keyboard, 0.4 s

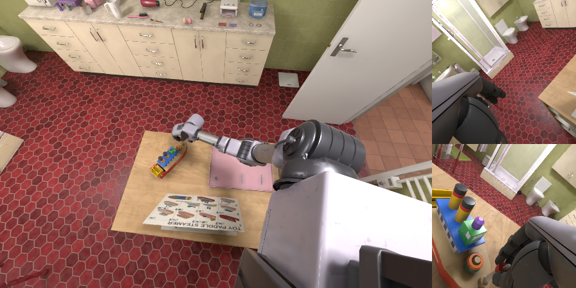R -216 855 425, -3 100 0, -99 -3 16, 10, tips 15 34 124, 21 58 126, 5 60 125, -12 43 56, -28 40 50. L -181 282 -306, 0 100 0, 94 0 -35, 96, tips 15 12 123, 26 -105 124, 5 -106 125, -16 -106 122, -40 -102 103. Base. Head -69 65. Camera 980, 0 91 42, 100 0 0

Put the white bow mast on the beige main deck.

R> z2 thumb -5 -37 18 index 2 23 10 middle 0 20 11
